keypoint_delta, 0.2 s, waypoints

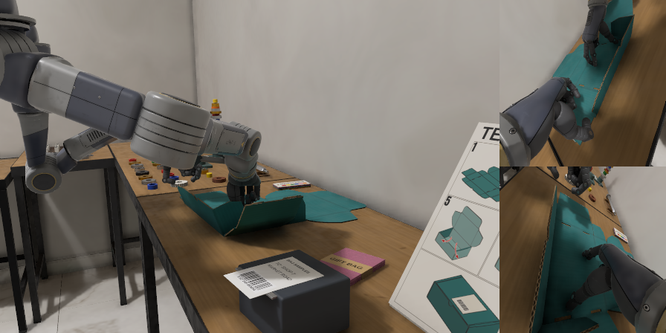R -37 320 991, 1 100 5, -1 -5 100, 96, tips 15 -13 122, 24 105 125, 7 105 125, -10 40 66, -22 39 60. L -192 277 1161, 14 99 -4, -96 14 25, 30, tips 16 -16 107, 16 -78 107, 6 -44 74, -10 -40 66, -22 -38 60. Base. Camera 1095, -1 20 98, 100 3 0

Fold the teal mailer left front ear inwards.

R501510501499497495499503495t499496499i500501500m497503501r500500500l501501500 L501501501496500500504499498t500500500i500500500m500500500r500500500l500500500 B500500500
